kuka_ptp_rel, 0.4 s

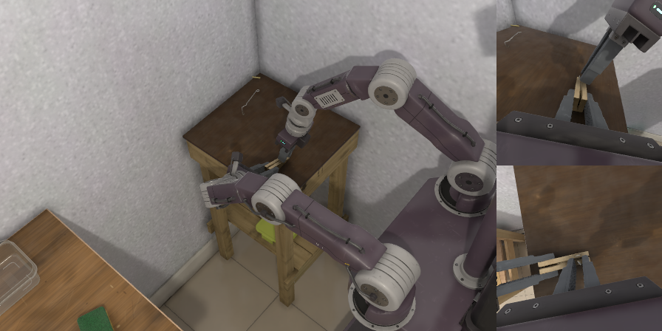R joints -13 45 86 -1 33 -168, 557 -75 795, 27 6 -96, 4 -100 -5, 15. L joints 3 74 57 67 71 52, 564 -14 782, 4 -87 -49, -100 -4 0, 21. Torso joints 541. Camera -143 733 2053, 47 -43 -77, -74 -66 -8

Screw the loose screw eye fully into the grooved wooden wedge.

R: PTP_REL {A1 -0.09, A2 0.05, A3 -0.02, A4 -0.09, A5 0.03, A6 2.84}
R: GRIP(0.0)
L: GRIP(1.4)
